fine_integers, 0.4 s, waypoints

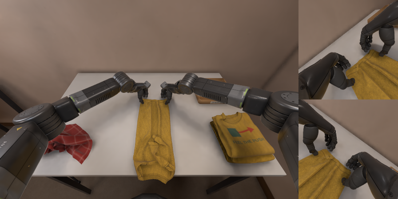R 624 -90 818, -5 20 -98, 97 23 0, 40, tips 15 19 124, 21 74 126, 3 74 125, -13 75 122, -27 77 109. L 629 30 818, -6 -20 -98, -96 29 0, 40, tips 15 -19 125, 21 -75 126, 4 -75 125, -13 -75 121, -27 -77 109. Base. Head 0 42. Camera 113 0 1348, 69 0 -72, 0 -100 0
62405,-9026,81755,-18438,-23298,-1981,4002,1480,1911,12434,2103,7416,12571,350,7411,12535,-1251,7485,12191,-2749,7668,10932,62882,2980,81822,17651,-23838,1867,4031,1476,-1930,12474,2112,-7453,12583,355,-7469,12536,-1270,-7460,12138,-2741,-7732,10889,0,0,0,1,7319

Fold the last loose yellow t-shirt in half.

62776,-9047,79805,-18445,-23305,-1998,4044,1478,1913,12474,2100,7405,12574,353,7417,12531,-1248,7490,12188,-2727,7670,10937,63169,2934,79879,17657,-23843,1873,4043,1467,-1933,12478,2122,-7476,12596,358,-7475,12532,-1255,-7394,12198,-2736,-7738,10886,5,10,2,-28,7312
